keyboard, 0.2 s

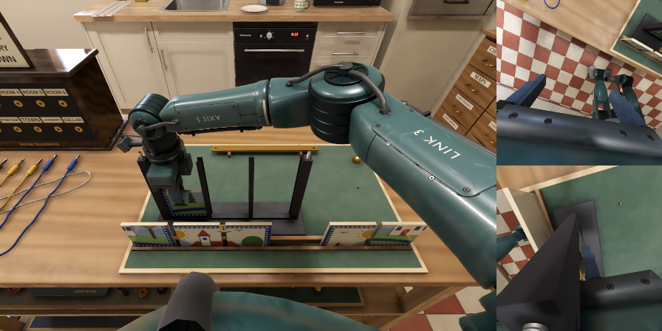R -162 438 345, 0 100 0, 0 0 100, 15. L -420 208 128, 0 100 0, 98 0 19, 110. Base. Head -11 45. Camera 1343, 0 71 71, 100 0 0

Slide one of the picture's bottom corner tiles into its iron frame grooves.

R> r3 z20
